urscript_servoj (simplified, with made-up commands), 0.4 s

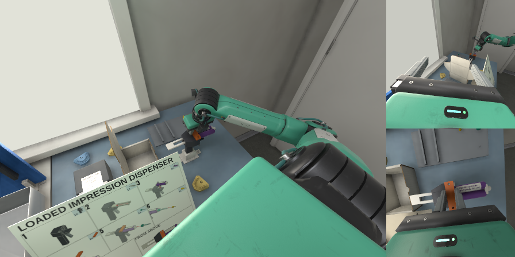R joints 13 59 -18 127 -131 93 51, 489 -371 163, 34 -4 -94, -19 -98 -3, 21. L joints 32 49 -11 117 110 -58 137, 554 201 434, 33 -93 -17, -94 -30 -17, 110. Torso joints 706. Base. Head -40 47. Camera 115 -52 697, 52 -44 -73, -64 -77 0
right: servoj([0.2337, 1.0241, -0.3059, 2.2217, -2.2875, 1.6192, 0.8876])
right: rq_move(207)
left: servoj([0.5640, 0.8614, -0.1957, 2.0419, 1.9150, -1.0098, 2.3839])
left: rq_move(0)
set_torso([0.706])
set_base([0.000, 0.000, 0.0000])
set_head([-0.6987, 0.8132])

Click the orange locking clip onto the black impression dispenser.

right: servoj([0.2205, 1.0097, -0.3257, 2.1917, -2.3173, 1.5876, 0.8747])
right: rq_move(228)
left: servoj([0.5719, 0.8565, -0.2037, 2.0333, 1.9116, -1.0121, 2.3837])
set_base([0.000, 0.000, -0.0003])
